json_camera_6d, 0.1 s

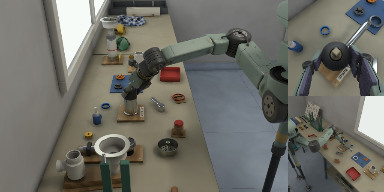R -58 -19 1275, -39 47 79, 74 -35 57, 57. Base. Camera 738, -2 -87 -50
{"arm": {"position": [-0.058, -0.019, 1.275], "rotation": [-0.544, -0.812, 0.211, 0.743, -0.350, 0.570], "gripper": 0.057}, "base": [0.000, 0.000, 0.000]}

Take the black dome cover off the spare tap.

{"arm": {"position": [-0.058, -0.020, 1.275], "rotation": [-0.543, -0.813, 0.211, 0.743, -0.349, 0.570], "gripper": 0.047}, "base": [0.000, 0.000, 0.000]}
